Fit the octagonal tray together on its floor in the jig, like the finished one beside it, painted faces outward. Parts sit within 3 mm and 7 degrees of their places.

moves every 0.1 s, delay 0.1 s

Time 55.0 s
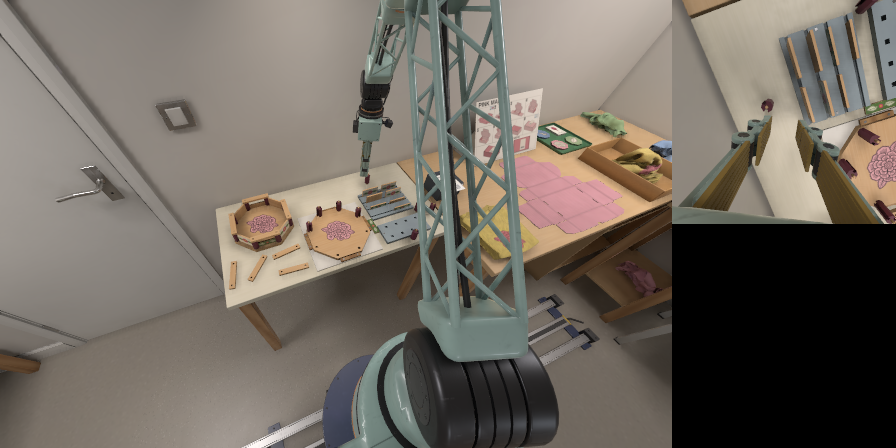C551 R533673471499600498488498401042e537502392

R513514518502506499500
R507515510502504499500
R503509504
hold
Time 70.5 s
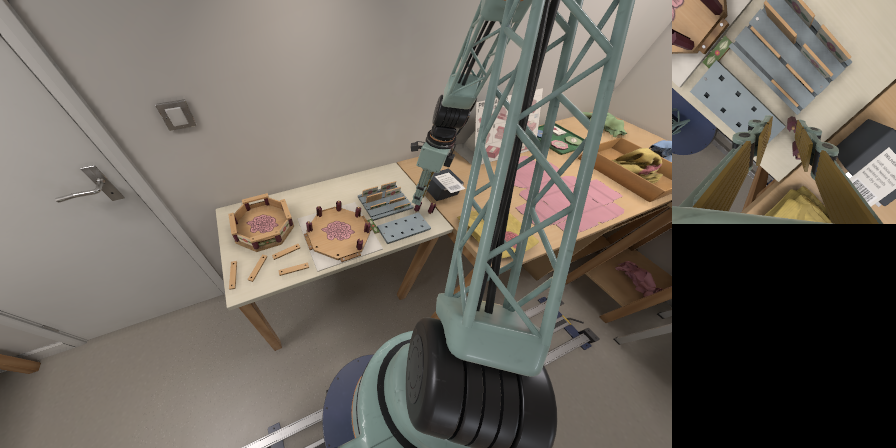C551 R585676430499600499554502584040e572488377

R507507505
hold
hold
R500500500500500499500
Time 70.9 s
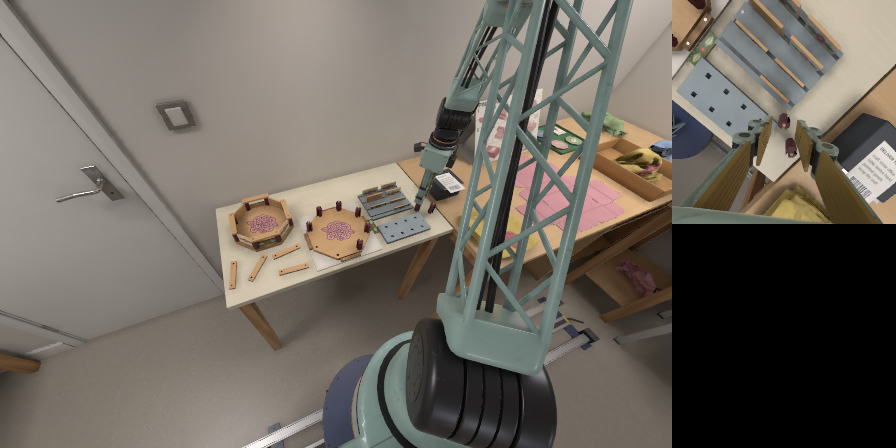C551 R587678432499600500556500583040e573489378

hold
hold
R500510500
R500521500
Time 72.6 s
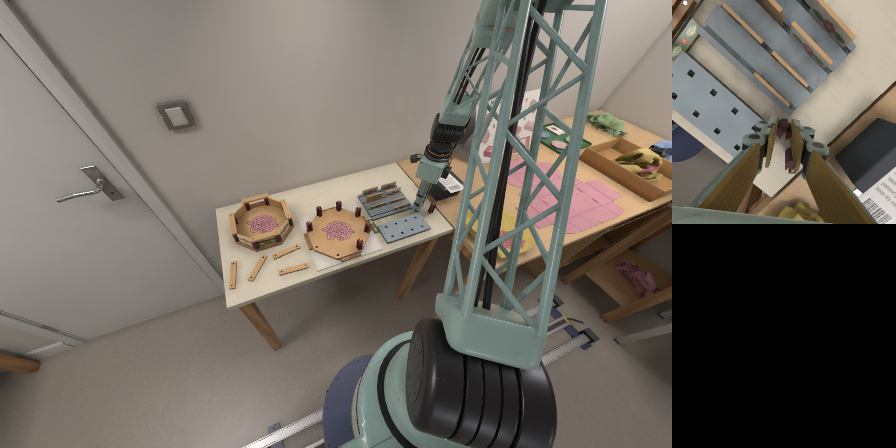C551 R587690432500600500556500583021e575498385

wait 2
R500486499
R498472498500498500500
R490458492500495500500
R479457487500491500500
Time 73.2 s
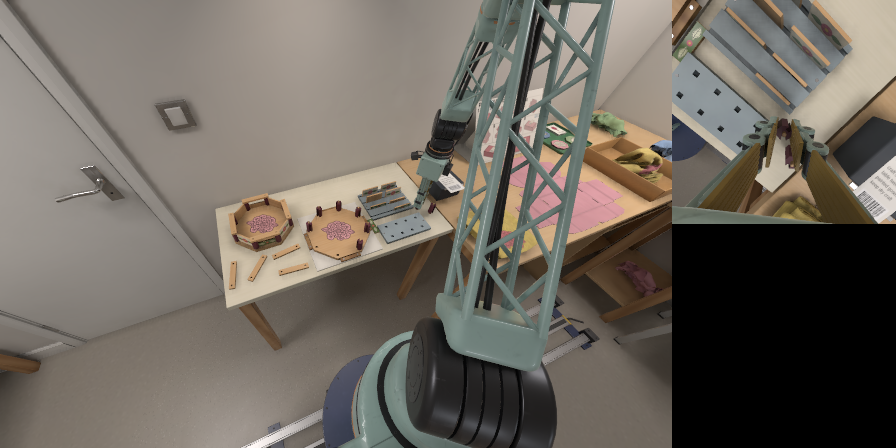C551 R586682431500600500554500584021e573490379

R467463478499489500500
R458475471499487500500
R453489468498487500500
R451496467498486501500
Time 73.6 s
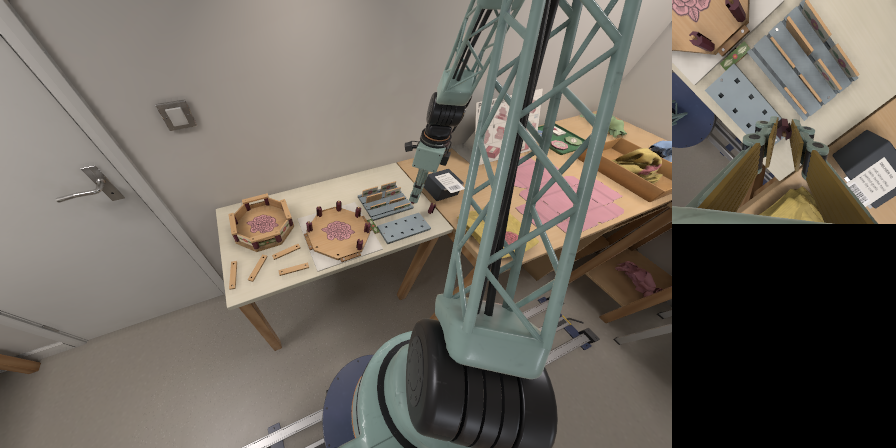C551 R570669420501600501538498593021e561478369

R450500466498485501500
R450501466499484502500
R450501466499484502500
R451500466498484502500
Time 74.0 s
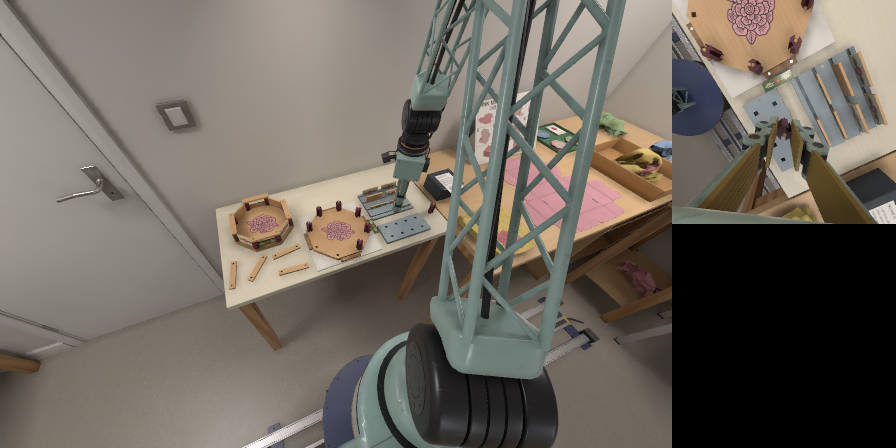C551 R552669408501600502520498598021e547473364

R450501465498483502500
R450501465498484501500
R450501465499484501500
R451501466498485502500
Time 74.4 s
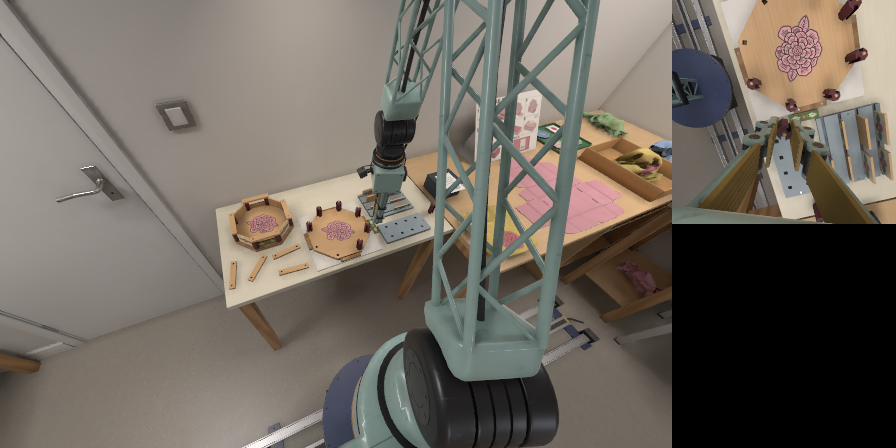C551 R532669394502600501497499600021e532470360

R451502466498485502500
R451505467498486502500
R454512468499487501500
R459520472499489501500
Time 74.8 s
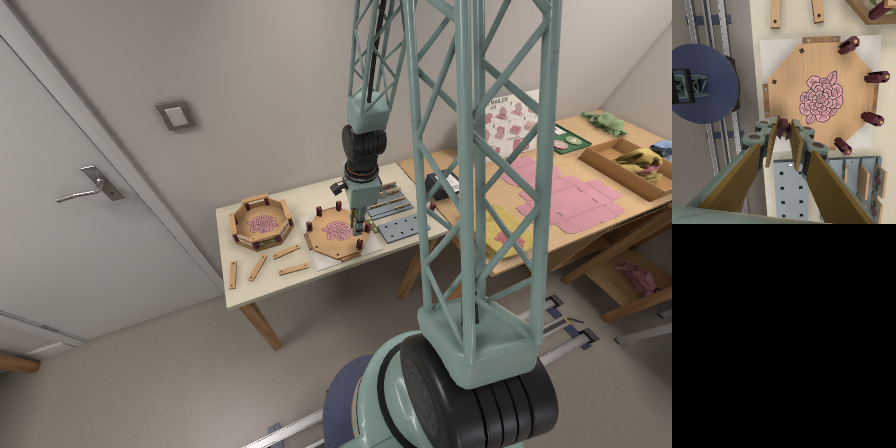C551 R512670381501600501476499597021e515470357

R471528480499492501500
R483531488499495501500
R493529493499497501500
R497522495500498500500
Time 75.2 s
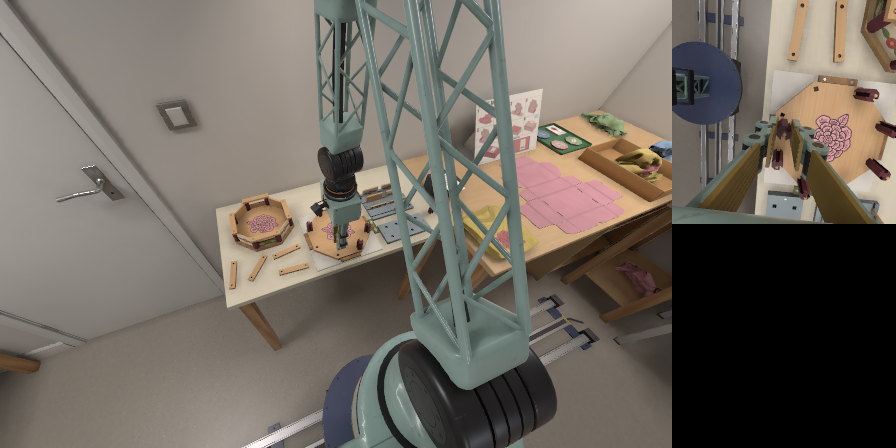C551 R501680374500600500465500594021e504479364

R499511498
hold
hold
hold
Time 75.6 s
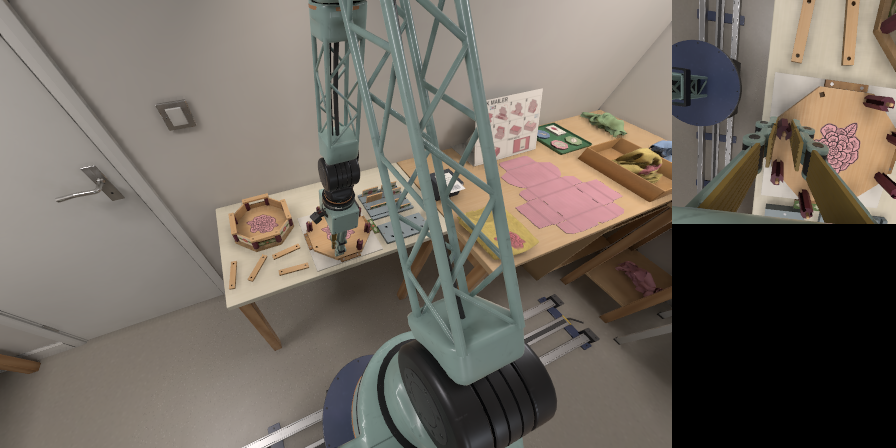C551 R501684373500600500464500593021e503482367

R500501501
R500502501500499500500
R500502500
R500503500
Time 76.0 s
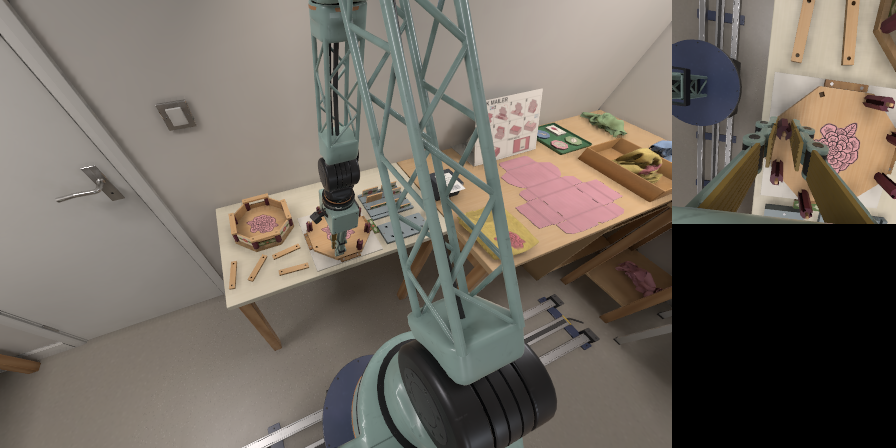C551 R501685373500600500463500593021e503482367

R500504500
R500506500
R500507500
R500506500
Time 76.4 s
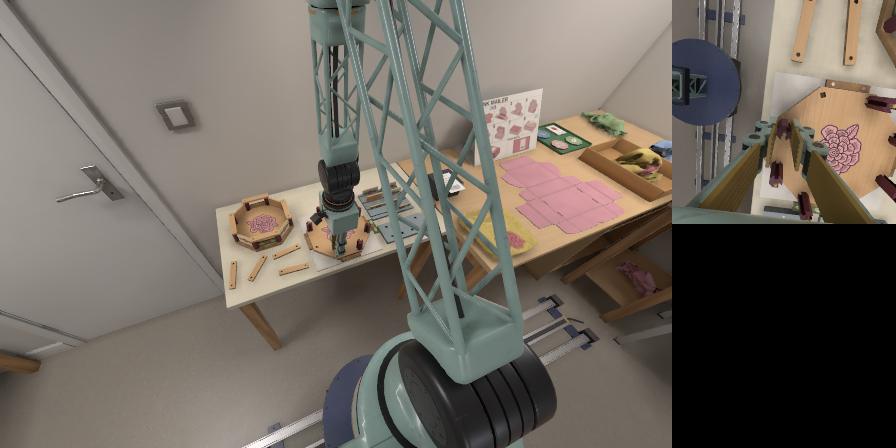C551 R501687373500600500463500593021e502484369

R500504500
hold
hold
R500501500500500500515
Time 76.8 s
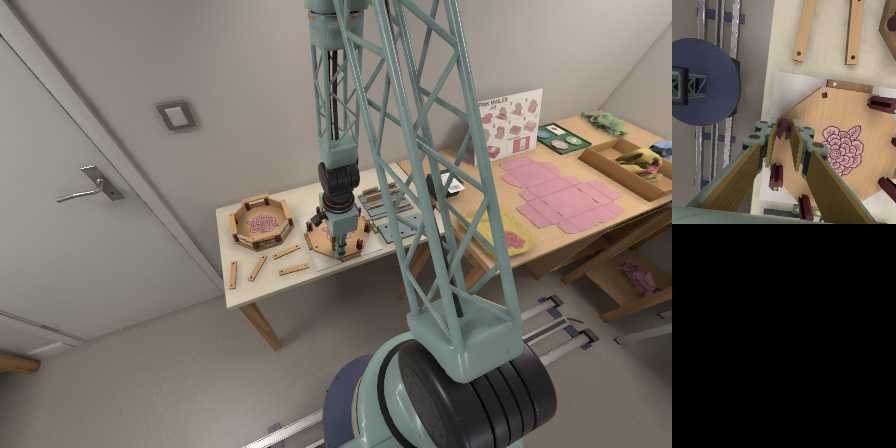C551 R501688373500600500463500593021e502485370

hold
hold
hold
hold
